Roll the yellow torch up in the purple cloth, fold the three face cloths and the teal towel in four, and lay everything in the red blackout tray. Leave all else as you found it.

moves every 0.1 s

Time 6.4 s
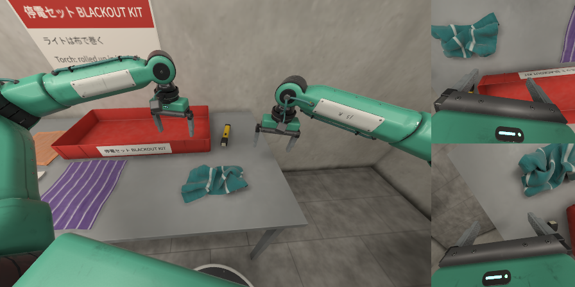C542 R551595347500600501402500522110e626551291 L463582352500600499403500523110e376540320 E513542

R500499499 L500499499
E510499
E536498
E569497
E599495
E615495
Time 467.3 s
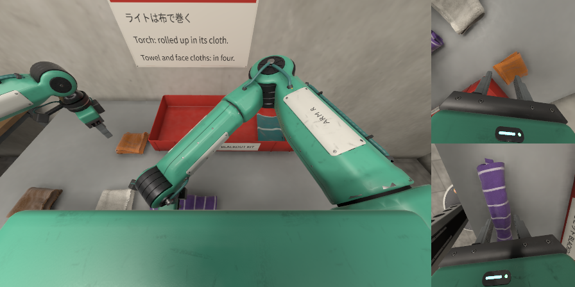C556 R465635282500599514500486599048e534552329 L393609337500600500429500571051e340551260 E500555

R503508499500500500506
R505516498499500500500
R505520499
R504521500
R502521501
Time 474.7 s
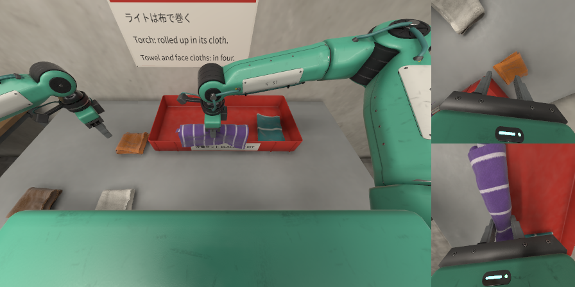C556 R497606338500599512500488599033e589535327 L393609337500600500429500571051e340551260 E500555

R508498534
R508498533
R508498533e501502500
R508498533e501501500
R508497534
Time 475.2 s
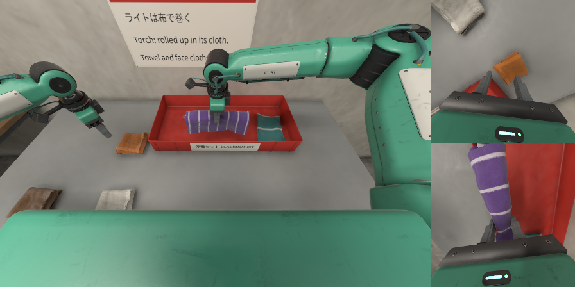C556 R500605354500599512500488599033e590537327 L393609337500600500429500571051e340551260 E500555

R507499534
R507500534
R506502533
R505503533
R504505533
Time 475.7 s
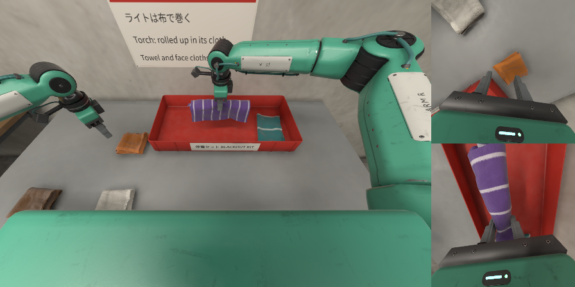C556 R504606374500599512500488599033e588540328 L393609337500600500429500571051e340551260 E500555

R504506533
R504506533
R504505533
R504505533
R505505533
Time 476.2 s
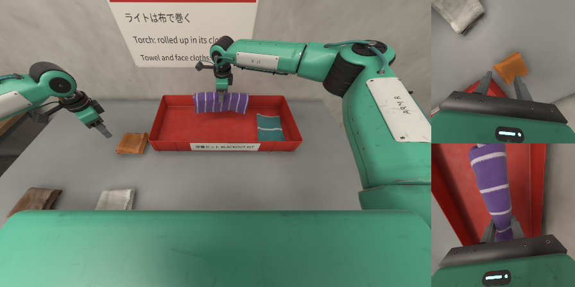C556 R505610392500599512500488599033e581545331 L393609336500600500429500571051e340551260 E500555

R504505533
R504506533
R504506534
R504507532
R503514527
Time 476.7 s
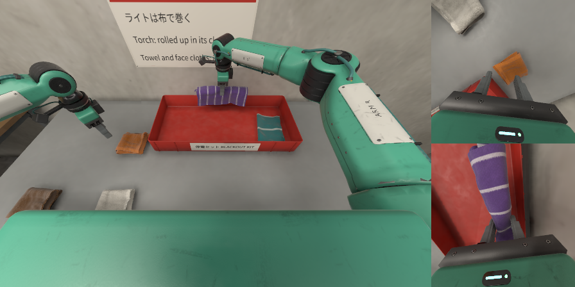C556 R507614410500599511500489599033e568551333 L393609336500600500429500571051e340551259 E500555

R503521521
R502528512
R501532505
R501534501
R501533498
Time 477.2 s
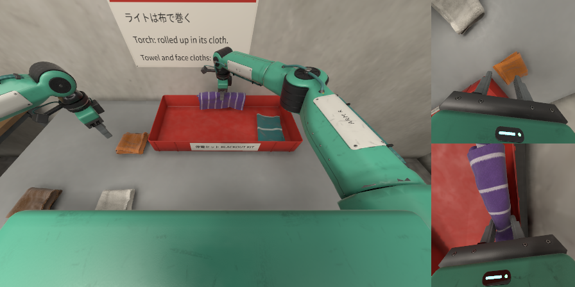C556 R508630417500599512500488599033e558561333 L393609336500600500429500571051e340551259 E500555

R501531492
R501529484
R502524479
R502519479
R502514483
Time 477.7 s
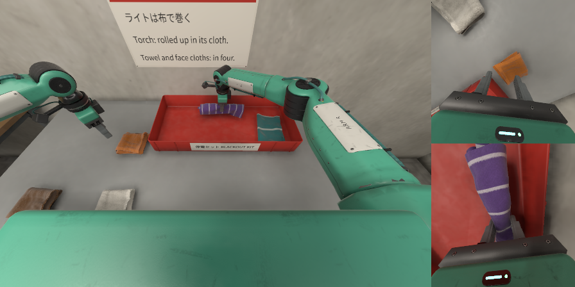C556 R508645410500599512500488599033e564567332 L393609336500600500429500571051e340551259 E500555

R500511487
R501507492
R500504495
R501502496
R501503496
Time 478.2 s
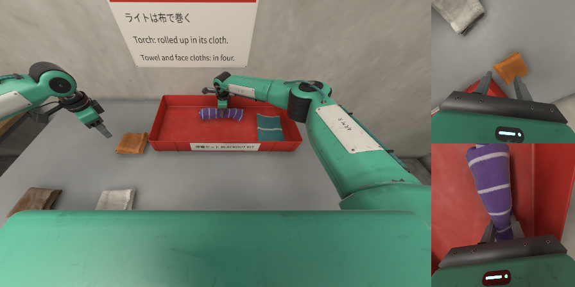C556 R508649407500599512500488599033e567569332 L393609336500600500429500571051e340551259 E500555

R501503497
R501503497
hold
hold
hold
R501501498500500500528
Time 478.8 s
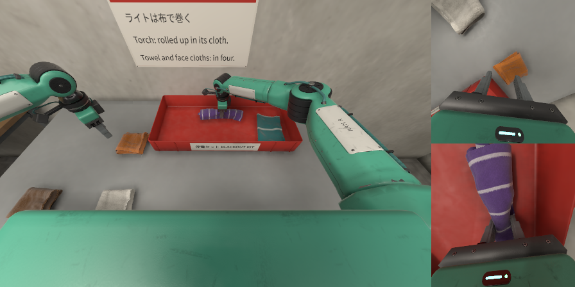C556 R508650406500599512500488599033e567569332 L393609337500600500429500571051e340551260 E500555

R501500499
R501499499
hold
R501497498
hold
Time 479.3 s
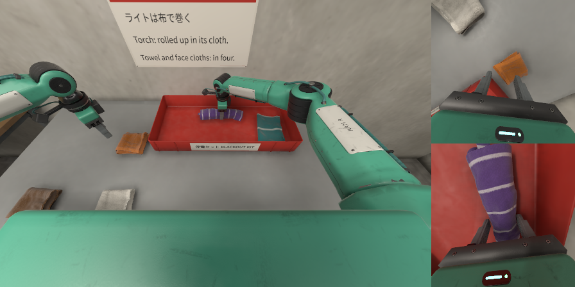C556 R508650406500599512500488599061e567569332 L393609336500600500429500571051e340551260 E500555

R501498499
hold
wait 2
R501488497
R501476495e504483502
R503462493500499500500e510476502
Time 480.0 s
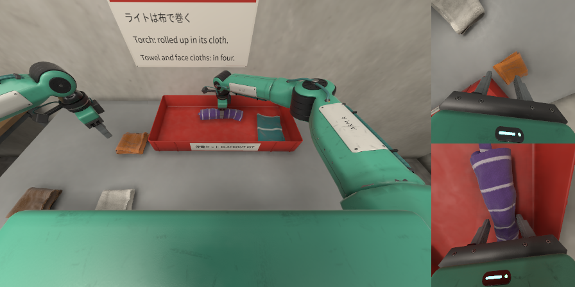C556 R508645405500599512500488599061e569566332 L393609336500600500429500571051e340551259 E500555

R506456490
R509453487500498500500
R513455484500498500500
R519459481499497500500
R526465477498495500500
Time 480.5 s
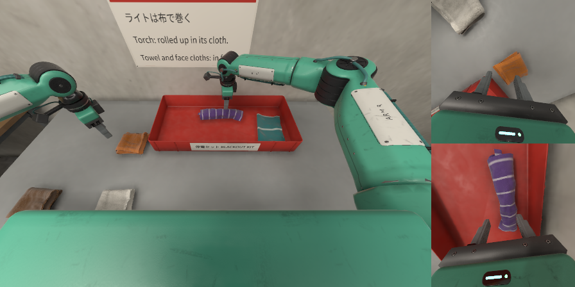C556 R513623399500599513496487599061e583551331 L393609336500600500429500571051e340551260 E500555

R533474474498494500500
R538481472498493499500
R540486472498493499500
R540487472498493500500
R540488471498493500500
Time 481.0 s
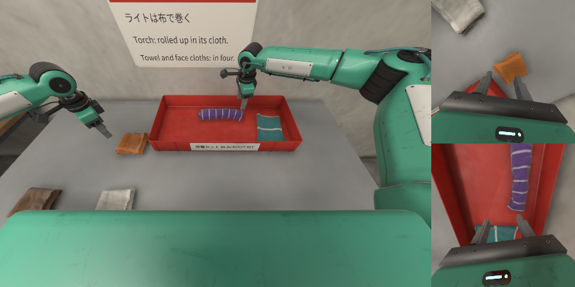C556 R531613385500599510484490598061e605545322 L393609337500600500429500571051e340551260 E500555

R540488471498492499500e536490479
R540488472498492499500e534492478
R540487472498493499500e535494475
R540488472497493499500
R540489472497493500500
